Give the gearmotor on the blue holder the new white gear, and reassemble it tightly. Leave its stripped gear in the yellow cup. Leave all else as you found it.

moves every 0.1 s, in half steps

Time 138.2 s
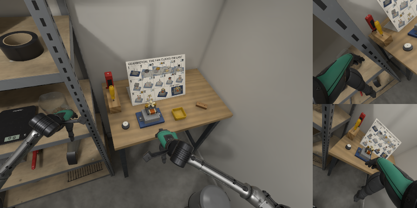C550 R524661317500600499478500598096t515488623i521606624m504606625r487607622l472604602e602617247 L424662336500600500523499403096t515512623i521394624m504394625r487393622l472396602e383654253

hold
L509498483
L520496457
L536494429
L545492410e482498481
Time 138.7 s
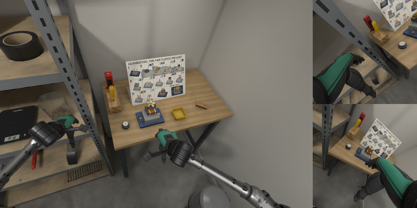C550 R524661317500600499478501598096t515488623i521606624m504606625r487607622l472604602e602617247 L429661326501600500523500403096t515512623i521394624m504394625r487393622l472396602e381655251

L549488399e477474475
L547482395e469450466
L533472394500502497500e467442457
L515454397503504494500e463442444
L494438405505506490500e461452433
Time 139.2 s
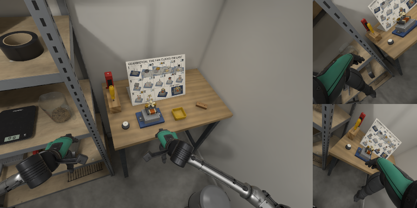C550 R524661317500600499478501598096t515488623i521606624m504606625r487607622l472604602e602617247 L437654300502600503522502402096t515512623i521394624m504394625r488393622l472396602e373645241

L477426413508508488500
L465418421509510486500
L461416425509510486500
L461416427508508488500
L462416426508508488500
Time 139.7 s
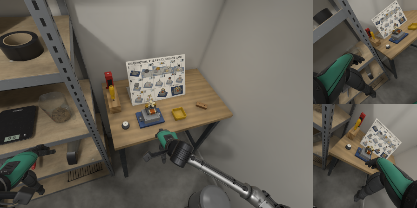C550 R524661317500600499478501598096t515488623i521606624m504606625r487607622l472604602e602617247 L428633281514598511515508402096t515512623i521394624m504394625r487393622l472396602e365640223

L462416426510508488500
L460416426510510488500
L460414426510510488500
L460416426508510488500
L462418429508508488500e497488464
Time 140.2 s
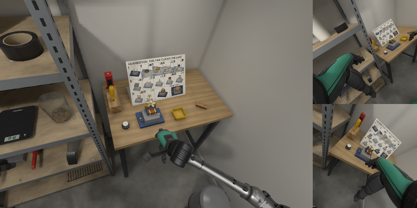C550 R524661317500600499478500598096t515488623i521606624m504606625r487607622l472604602e602617247 L419612263526595518509516402096t515512623i521394624m504394625r487393622l472396602e362639210

L462422432509508489500
L469434442508506490500
L478452458506506492500
L487472477
hold
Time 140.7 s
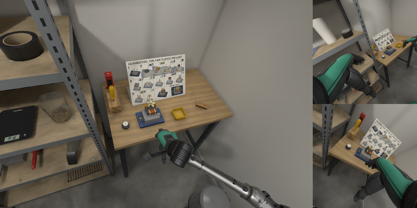C550 R524661317500600500478500598096t515488623i521606624m504606625r487607622l472604602e602617247 L413599252533592522506521402096t515512623i521394624m504394625r487393622l472396602e362636206

hold
hold
R501498499
R504498499500502500500
R508496500501504501500
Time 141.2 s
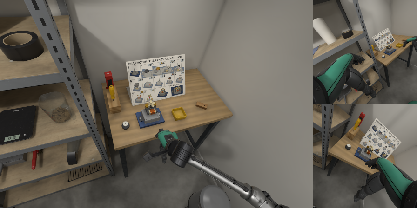C550 R524660317500600500479500598096t515488623i521606624m504606625r487607622l472604602e602618247 L413599252533592521506521402096t515512623i521394624m504394625r488393622l472396602e362636206

R515494502500506503500e508506490
R521492502500506506500e510512488
R525490501500508506500e513514485
R530490500500510506500e515520484
R531490499501512507500e516526482
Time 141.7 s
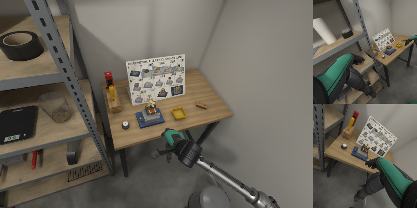C550 R530658317495600500486499599096t515488623i521606624m504606625r487607622l472604602e605621244 L413599252533592522506521402096t515512623i521394624m504394625r487393622l472396602e362636206

R531492499500514508500e518528481
R531492499499512511500e516532482
R530492497498512513500e518538487
R526494496497510514500e516542491
R519496494495508513500e513542496
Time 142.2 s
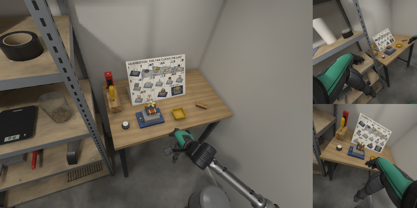C550 R537657317483599500496500600096t515488623i521606624m504606625r487607622l472604602e610631240 L413599252533592522506521402096t515512623i521394624m504394625r488393622l472396602e362636206

R510498493495506513500e511546503
R503498494495504513500e509550510
R496496493495502513500e505544514 L500498500
R488498490497500511500e500542521
R479496489495496510500e496542531
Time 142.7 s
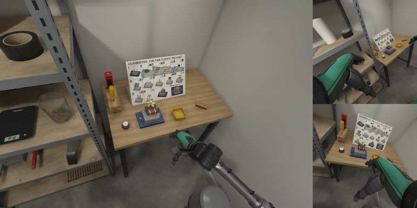C550 R536656315472596497498503600096t515488623i521606624m504606625r487607622l472604602e612643243 L413599252533592521506521402096t515512623i521394624m504394625r488393622l472396602e362636206

R469494490497492508500e491538541
R465494491497490506500e487532545 Le501500499
R461492490499490501500e485520546 Le500500497
R457490485499488499500e481508550
R455488484500488494500e481502550
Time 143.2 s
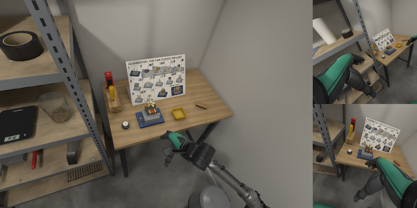C550 R526654311471595492489505599096t515488623i521606624m504606625r487607622l472604602e608649254 L413599252533592522506521402096t515512623i521394624m504394625r488393622l472396602e362636206

R455486484502488493500e477494548
R460484485502488490500e477488546
R463484483503488489500e474476540
R467486481506490486500e477474534
R470486482506492486500e479470530
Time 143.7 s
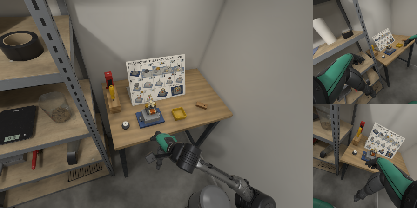C550 R516650307482598493480503598096t515488623i521606624m504606625r487607622l472604602e602646265 L413599252533592522506521402096t515512623i521394624m504394625r488393622l472396602e362636207

R475488485505494485500e477468529
R478488488505496485500e479466522 Le500498494
R482490489506496486500e481466515
R486490488506496486500e485470511
R489490491506498489500e485472508
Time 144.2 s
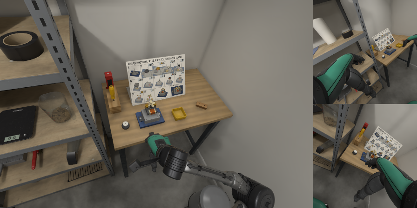C550 R512648305495600497477501597096t515488623i521606624m504606625r487607622l472604602e597637270 L413599252533592521506521402096t515512623i521394624m504394625r488393622l472396602e362636206

R493494493505500490500e490476504
R496494496503500492500
R497494497503500494500
hold
hold
